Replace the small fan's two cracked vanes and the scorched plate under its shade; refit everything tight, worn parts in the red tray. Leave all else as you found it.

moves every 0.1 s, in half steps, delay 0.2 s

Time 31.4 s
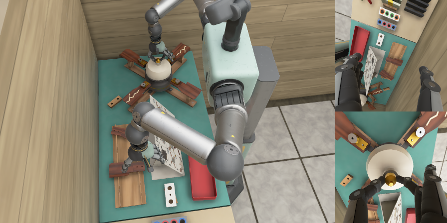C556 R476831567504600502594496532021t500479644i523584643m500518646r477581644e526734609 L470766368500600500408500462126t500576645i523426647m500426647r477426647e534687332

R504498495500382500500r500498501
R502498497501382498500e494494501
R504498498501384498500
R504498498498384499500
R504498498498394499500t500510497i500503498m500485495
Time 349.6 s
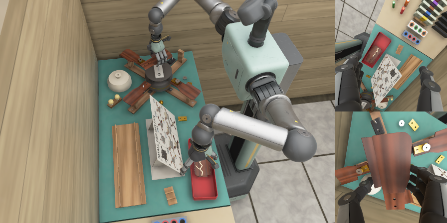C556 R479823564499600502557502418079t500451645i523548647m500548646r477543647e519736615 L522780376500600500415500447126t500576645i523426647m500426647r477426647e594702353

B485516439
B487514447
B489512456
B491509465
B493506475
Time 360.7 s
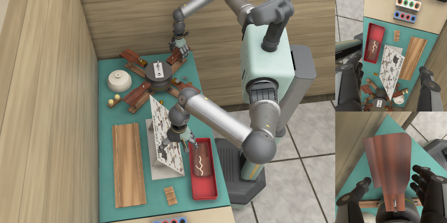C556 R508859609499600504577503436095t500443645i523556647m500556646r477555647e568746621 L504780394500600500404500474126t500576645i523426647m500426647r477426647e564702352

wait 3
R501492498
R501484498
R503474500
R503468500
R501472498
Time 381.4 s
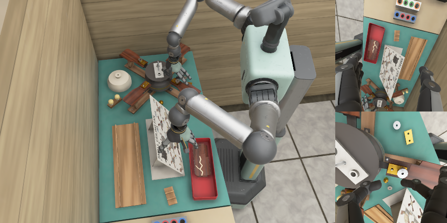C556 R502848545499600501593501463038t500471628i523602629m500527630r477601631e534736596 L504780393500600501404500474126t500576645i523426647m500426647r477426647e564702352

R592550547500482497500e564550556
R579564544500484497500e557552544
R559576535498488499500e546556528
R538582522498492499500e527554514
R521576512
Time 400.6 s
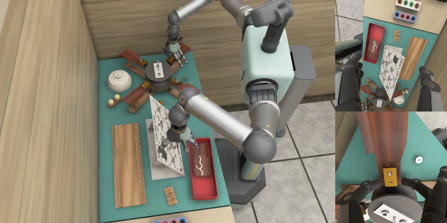C556 R497855592495600499578503438048t500467635i523602629m500533638r477603629e562750618 L504780394500600500404500474126t500576645i523426647m500426647r477426647e564702352

Rt500476500m500521500
Rt500489498
hold
Rt500498499
hold
R503496500
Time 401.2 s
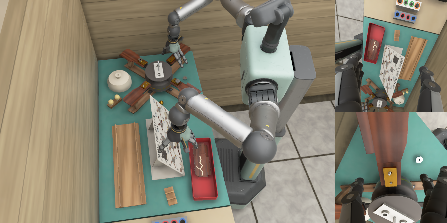C556 R497855592495600499578503438126t500426645i523602629m500574647r477603629e562750618 L504780394500600500404500474126t500576645i523426647m500426647r477426647e564702352

R504494498500498500500t500503500m500496500
R506492495t500507500m500493500
R509488494498498499500t500510500m500490500
R512484494498496499500t500510500m500490500
R514482491t500509500m500490500
R517480487501496498500t500508500m500490500
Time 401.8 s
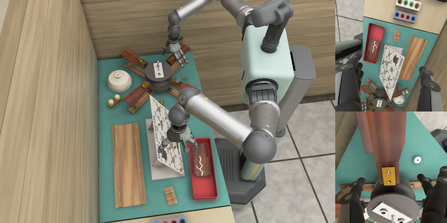C556 R498854591495600498579502439114t500433645i523602629m500565647r477603629e563749619 L504780394500600500404500474126t500576645i523426647m500426647r477426647e564702352

R519480487500494497500m500489500
R523482485500492497500t500506499m500489500
R527486483500492497500t500506499m500489500
R528488481499490494500t500507500m500489500
R530490479499490494500t500508500m500489500
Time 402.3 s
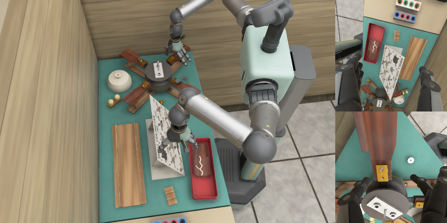C556 R503849588497600498582501443088t500443645i523602629m500549647r477603629e566748620 L504780394500600500404500474126t500576645i523426647m500426647r477426647e564702352

R531494478498490496500t500509500m500488500
R534498477500490497500t500509500m500488500
R534498477501490496500t500509500m500489500
R530502479499490494500t500509500m500495500
R527506483498490496500t500509500m500496500
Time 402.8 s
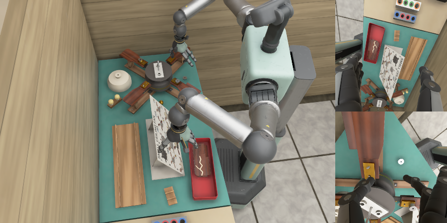C556 R511848582501600497587498451060t500454645i523602629m500532647r477603629e567748621 L504780394500600500404500474126t500576645i523426647m500426647r477426647e564702352

R526514484500492497500t500510500
R522522486500494497500t500511500
R519530487500494497500t500501499m500497499
R515538489501494498500t500505498i500498501m500490497r500499501e483508493
R514546491501496498500t500503500i500500499m500499500r500500499
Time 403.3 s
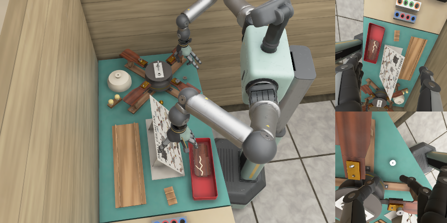C556 R518852578505600497591494458042t500467645i523602629m500527647r477603629e567750621 L504780394500600500404500474126t500576645i523426647m500426647r477426647e564702352

R510552493t500505500i500501499m500502501
R508556496498498499500t500500501m500503501r500501499
R506556499t500503500m500502500
R504550498t500502500r500503498
R503546500r500503497
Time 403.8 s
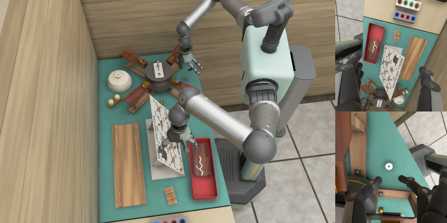C556 R520866576507600497592493461037t500470645i523603629m500525647r477600632e562755618 L504780394500600500404500474126t500576645i523426647m500426647r477426647e564702352

R503538500m500501500r500502498
R503530500
R503520500
R502512501
R500506500
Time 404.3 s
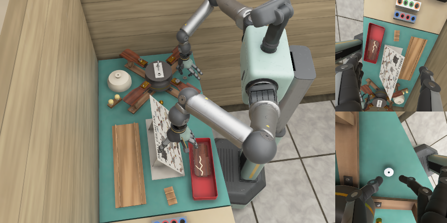C556 R520876576507600497592493461036t500472645i523603629m500526646r477603629e560759617 L504780394500600500404500474126t500576645i523426647m500426647r477426647e564702352

R501502498
hold
hold
hold
R500510503
R499522504
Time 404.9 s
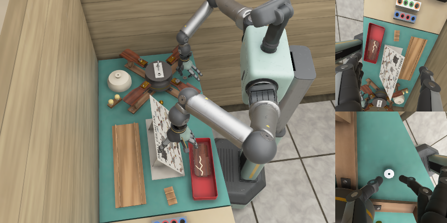C556 R520878576507600497592493461036t500472645i523603629m500526646r477603629e560760616 L504780394500600500404500474126t500576645i523426647m500426647r477426647e564702352

R499528504
R500526503e485508489
R503520500
R501512498
hold
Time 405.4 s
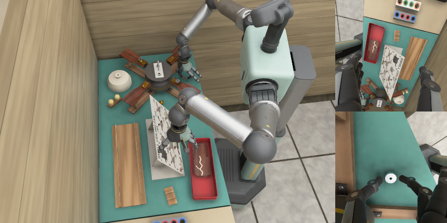C556 R520884577507600497592493461036t500472645i523603629m500526646r477603629e557762614 L504780394500600500404500474126t500576645i523426647m500426647r477426647e564702352

hold
hold
hold
R503498500t500503500m500497500
Rt500506500m500494500
Rt500510500m500490500
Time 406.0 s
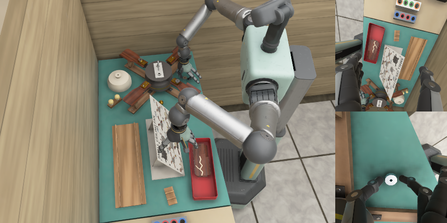C556 R520885576506600497592493461035t500473645i523603629m500525646r477603629e557763614 L504780394500600500404500474126t500576645i523426647m500426647r477426647e564702352

Rt500502500m500497500r500499500
Rt500507498i500496503m500490497r500496503
Rt500512495i500494505m500481492r500494505
Rt500515494i500494505m500477490r500494505
Ri500494505m500479491r500494505
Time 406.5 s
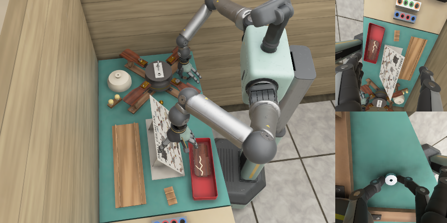C556 R520885576507600497592493461022t500479644i523600631m500518646r477599631e557763614 L504780394500600500404500474126t500576645i523426647m500426647r477426647e564702352

R503496500t500515495i500494505m500478491r500494505
R503492500i500493505r500493504
R500488500i500493504r500493504
R500484500i500493504r500493504
R502478501i500493504r500493504
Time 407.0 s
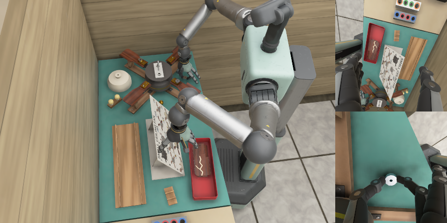C556 R520884576507600497592493461020t500480644i523590639m500518646r477589639e557762614 L504780394500600500404500474126t500576645i523426647m500426647r477426647e564702352

R502462501500494500500i500493504r500493504
R498444503500488500500i500493504r500493503
R491426509500474500500r500494503
R488414513500460500500
R480408520500444500500
